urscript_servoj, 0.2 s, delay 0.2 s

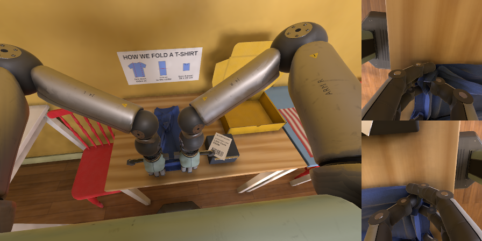R joints 102 14 -122 128 -60 -8 17, 337 -60 21, 0 1 -100, -100 -2 0, 5, tips 0 -15 143, 23 -15 139, 0 7 146, -23 -3 145. L joints 99 17 -119 129 -64 -9 19, 333 70 20, 0 0 -100, 100 1 0, 2, tips 0 13 143, 23 12 140, 0 -7 148, -23 0 145. Torso joints 685. Base. Head -6 53. Camera 128 -7 623, 60 -6 -80, -10 -99 0
servoj([1.7803, 0.2431, -2.1232, 2.2328, -1.0395, -0.1360, 0.3051]) # right
rq_move(245) # right
set_thumb([0.000, -0.015, 0.143]) # right
set_index([0.023, -0.015, 0.139]) # right
set_middle([0.000, 0.007, 0.146]) # right
set_ring([-0.023, -0.003, 0.145]) # right
servoj([1.7339, 0.2882, -2.0802, 2.2515, -1.1085, -0.1583, 0.3250]) # left
rq_move(252) # left
set_thumb([0.000, 0.013, 0.143]) # left
set_index([0.023, 0.012, 0.140]) # left
set_middle([0.000, -0.007, 0.148]) # left
set_ring([-0.023, 0.000, 0.145]) # left
set_torso([0.685])
set_base([0.000, 0.000, 0.0000])
set_head([-0.1010, 0.9183])

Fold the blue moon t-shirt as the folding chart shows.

servoj([1.8020, 0.2492, -2.1054, 2.2460, -1.0517, -0.1096, 0.3183]) # right
rq_move(255) # right
set_thumb([0.000, 0.011, 0.129]) # right
set_index([0.023, -0.015, 0.138]) # right
set_middle([0.000, -0.010, 0.138]) # right
set_ring([-0.023, -0.015, 0.138]) # right
servoj([1.7569, 0.2964, -2.0618, 2.2672, -1.1222, -0.1298, 0.3363]) # left
rq_move(255) # left
set_thumb([0.000, -0.013, 0.128]) # left
set_index([0.023, 0.015, 0.139]) # left
set_middle([0.000, 0.013, 0.138]) # left
set_ring([-0.023, 0.012, 0.138]) # left
set_base([0.000, 0.000, -0.0001])
set_head([-0.0993, 0.9183])
